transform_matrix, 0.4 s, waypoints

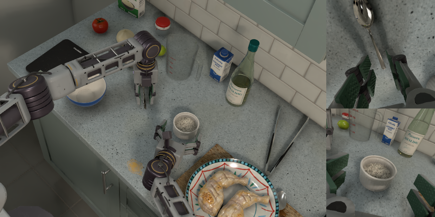R 715 92 68, 88 35 -31, 37 -93 0, 112. L 744 297 40, -8 -10 -99, 77 -64 0, 32. Camera 57 -357 1262, 46 38 -80, 70 -71 7
right matrix: 0.292 0.370 0.882 0.715 0.115 -0.929 0.352 0.092 0.950 -0.002 -0.313 0.068; gripper: 0.112
left matrix: 0.637 0.766 -0.083 0.744 0.759 -0.643 -0.104 0.297 -0.133 0.003 -0.991 0.040; gripper: 0.032

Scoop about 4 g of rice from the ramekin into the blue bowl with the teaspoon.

right matrix: 0.291 0.370 0.882 0.715 0.115 -0.929 0.352 0.092 0.950 -0.002 -0.313 0.068
left matrix: 0.642 0.763 -0.077 0.743 0.756 -0.646 -0.102 0.297 -0.128 0.007 -0.992 0.020
